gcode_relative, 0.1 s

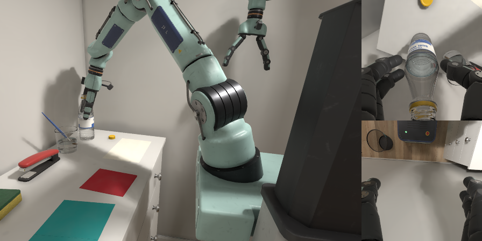R 443 78 1258, 0 0 -100, 0 100 0, 152, tips 0 -92 177, 15 90 178, -15 90 178. L 354 773 982, -13 21 -97, -87 -50 1, 71, tips 0 47 177, 15 -46 178, -15 -46 178. Camera -444 293 1237, 95 5 -29, 8 -99 9

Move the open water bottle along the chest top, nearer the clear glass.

T2 G91 G1 X0.0 Y0.0 Z0.0 A0.0 B0.0 C0.0 S73.1
